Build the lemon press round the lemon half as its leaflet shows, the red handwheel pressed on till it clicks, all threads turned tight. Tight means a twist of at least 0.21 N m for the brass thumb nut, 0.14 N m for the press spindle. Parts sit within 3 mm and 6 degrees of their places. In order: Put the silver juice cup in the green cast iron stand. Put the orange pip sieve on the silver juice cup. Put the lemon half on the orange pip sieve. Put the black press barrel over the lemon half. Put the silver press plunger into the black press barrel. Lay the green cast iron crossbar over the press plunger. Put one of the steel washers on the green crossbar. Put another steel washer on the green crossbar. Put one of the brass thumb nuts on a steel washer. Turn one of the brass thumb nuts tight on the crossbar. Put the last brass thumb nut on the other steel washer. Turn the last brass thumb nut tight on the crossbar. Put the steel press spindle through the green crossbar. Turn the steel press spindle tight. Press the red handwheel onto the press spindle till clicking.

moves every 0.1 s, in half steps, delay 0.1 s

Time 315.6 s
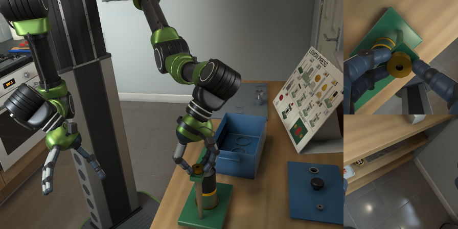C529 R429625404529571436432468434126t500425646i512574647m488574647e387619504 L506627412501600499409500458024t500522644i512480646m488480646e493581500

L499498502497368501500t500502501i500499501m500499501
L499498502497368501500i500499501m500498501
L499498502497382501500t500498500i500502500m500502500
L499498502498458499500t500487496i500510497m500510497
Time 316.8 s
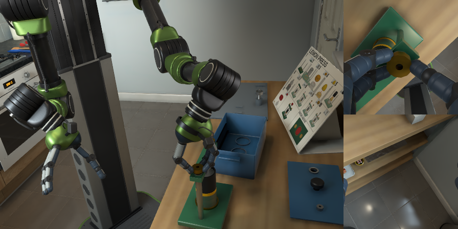C529 R429625404529571436432468434126t500425646i512574647m488574647e387619504 L505628412501600499402501479019t500518644i512483646m488482646e493580499

L499498502501458503500t500500499i500499500m500499500
L499498502500396500500t500501500i500498500m500498500
L501498503499374502500
L501498503499368502500
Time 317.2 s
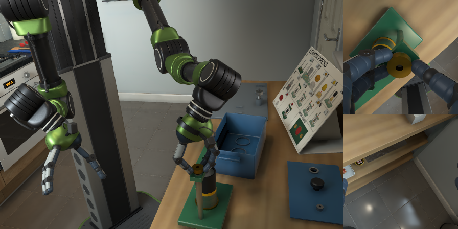C529 R429625404529571436432468434126t500425646i512574647m488574647e387619504 L506628412501600500410500457023t500521644i512481646m488480646e493581500

L501498503499368502500t500498499i500501499m500502499
L501498503498368499500t500497499
L499498502498384499500t500502501i500501501m500499500
L499498502498458499500t500493498i500505499m500507498
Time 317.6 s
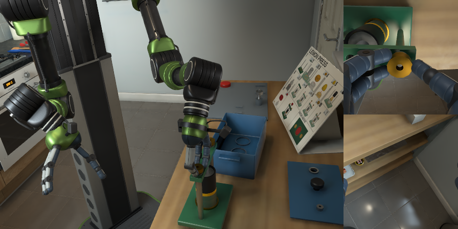C529 R429625404529571436432468434126t500425646i512574647m488574647e387619504 L506627412500600500468500405023t500521644i512481645m488480646e488592508

L498498504498542499500t500482493i500514495m500515495
L498500504500604500500t500474487i500521491m500522491
L498500504500628500500t500481491i500516494m500515494
L497498505499634502500t500484494i500513496m500513496
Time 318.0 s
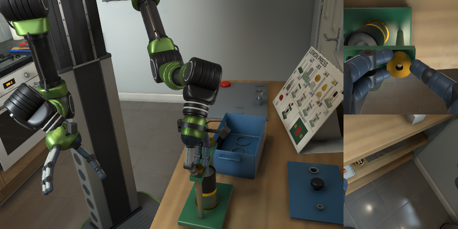C529 R429625404529571436432468434126t500425646i512574647m488574647e387619504 L506628412501600500448500415018t500518643i512483645m488483645e488592508

L497496505499634502500t500487496i500510497m500511497
L499498506499634502500t500496499i500504499m500504499
L497498505501626503500t500501500i500499500m500499500
L497498505501588503500t500501500i500498500m500498500
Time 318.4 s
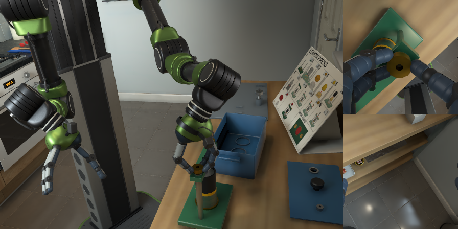C529 R429625404529571436432468434126t500425646i512574647m488574647e387619504 L505628412501600499402501480020t500519644i512482646m488482646e493580499

L497498505501544503500
hold
Lt500500499
hold
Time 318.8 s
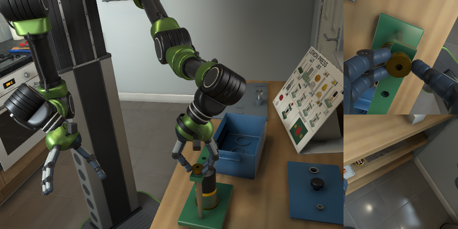C529 R429625404529571436432468434126t500425646i512574647m488574647e387619504 L505628412499600499400499508023t500520644i512480646m488480646e495571494

L500496504500492500500i500501499m500501499
L501498503500456500500
L501498503500416500500
L501498503500386500500
L500498504500374500500t500499500i500501500
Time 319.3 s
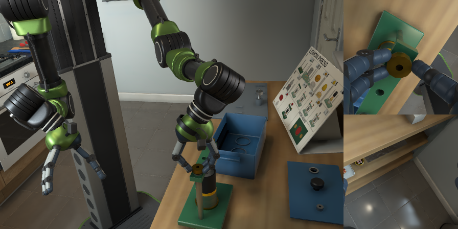C529 R429625404529571436432468434126t500425646i512574647m488574647e387619504 L505628412500600499401500486024t500521643i512481645m488480645e494576497

L501498503498372499500m500501500
L499498502498372499500t500504502i500497501m500498501
L500498500498372499500t500496500i500503500m500503500
L500498500497386501500t500487496i500510497m500510497
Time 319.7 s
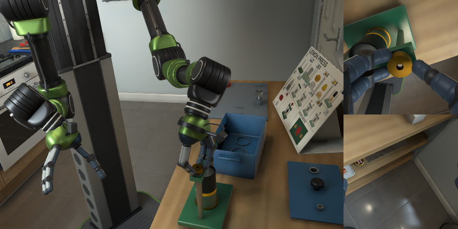C529 R429625404529571436432468434126t500425646i512574647m488574647e387619504 L506627412501600500439501421025t500522644i512480645m488480645e490590506

L499498502497458501500t500476490i500518494m500519494
L498498504498542499500t500477489i500519493m500521492
L498498504500602500500t500477489i500519492m500523491
L497498505500624500500i500519493m500522492
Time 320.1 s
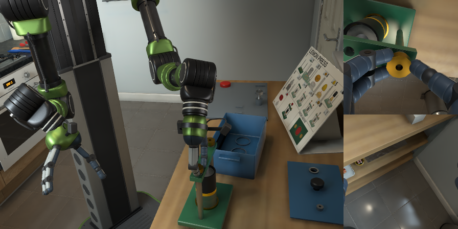C529 R429625404529571436432468434126t500425646i512574647m488574647e387619504 L506628412501600500469500405019t500518643i512483645m488481645e487593509

L497498505499628502500t500478490i500518493m500521492
L497498505499630502500t500480492i500515495m500518494
L497498505499630502500t500484494i500512496m500515495
L497498505499614502500t500489497i500508498m500510497
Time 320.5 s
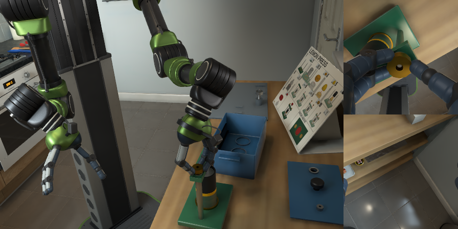C529 R429625404529571436432468434126t500425646i512574647m488574647e387619504 L506628412501600499412500453019t500518643i512484645m488482646e492584502

L497498505499540502500t500496499i500503499m500504499
L498498504499458502500t500501500i500500499m500499500
L500498504500398500500t500502500i500499500m500499500
L501498503500376500500
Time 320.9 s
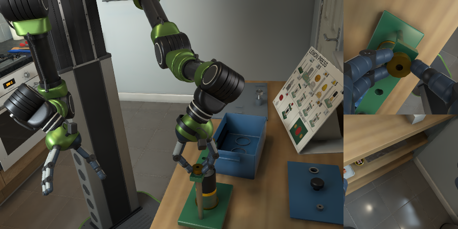C529 R429625404529571436432468434126t500425646i512574647m488574647e387619504 L505628412500600499401500485021t500520644i512483645m488480646e494577497

L501498503499370502500
L500498500497368501500t500502501i500498501m500499500
L500498500497368501500t500501502i500496501
L500496500496384498500t500503502i500498501m500502501
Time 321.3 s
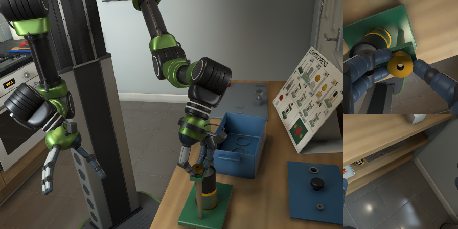C529 R429625404529571436432468434126t500425646i512574647m488574647e387619504 L506628412500600501438501421025t500522644i512481646m488480646e490590506

L500496500496458498500t500491497i500508498m500507498
L499496502498540499500t500479491i500518494m500516494
L499498502498600499500t500472487i500523491m500521491
L499498502499622502500t500478490i500519492m500518493
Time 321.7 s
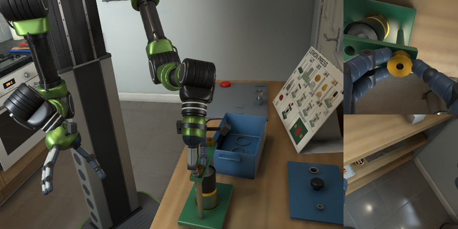C529 R429625404529571436432468434126t500425646i512574647m488574647e387619504 L505628412501600500469500405020t500519644i512482646m488482645e487593509

L498496504499628502500t500480491i500518493m500516494
L500496504499630502500t500486494i500513495m500512496
L500496504499630502500t500495499i500505499m500504499
L498496504498616504500t500501500i500499500m500499500
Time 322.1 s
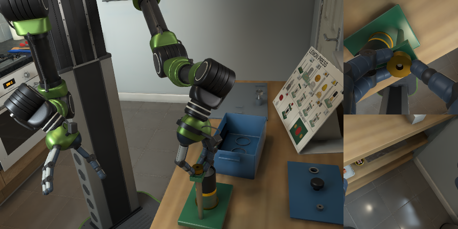C529 R429625404529571436432468434126t500425646i512574647m488574647e387619504 L505628412501600500412501452018t500519644i512483646m488483645e492584502

L498496504498542504500t500502500i500498500m500498500
L499496502499460502500i500498500m500498500
L499498502500398500500
L499496502500378500500
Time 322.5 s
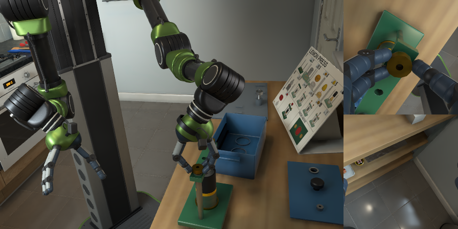C529 R429625404529571436432468434126t500425646i512574647m488574647e387619504 L506628412500600499403500477024t500521644i512481646m488480646e493581500

L499498502499372502500
L502498501499372502500t500502501m500499501
L502498501500372500500m500499501
L500498500498386499500t500497500i500504499m500503500
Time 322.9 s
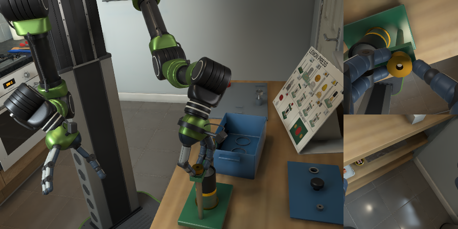C529 R429625404529571436432468434126t500425646i512574647m488574647e387619504 L506628412500600500439500421025t500522644i512480646m488479646e490590506

L497498501498458499500t500486496i500511497m500511497
L498498504498542499500t500477490i500519493m500519493
L497498505498602499500t500476488i500521491m500521491
L497498505500624500500t500477489i500520492m500520492
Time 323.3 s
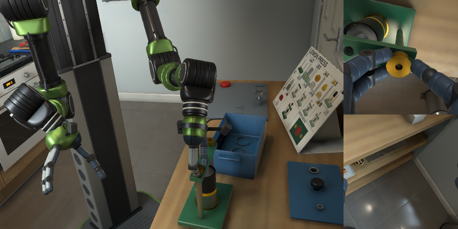C529 R429625404529571436432468434126t500425646i512574647m488574647e387619504 L506628412501600500461500408020t500519644i512483646m488482646e488592508

L497498505500628500500t500479491i500518493m500518493
L497496505499630502500t500485494i500513495m500513495
L497496505499630502500t500495499i500505499m500505499
L498496508499622502500t500501500i500499500m500499500
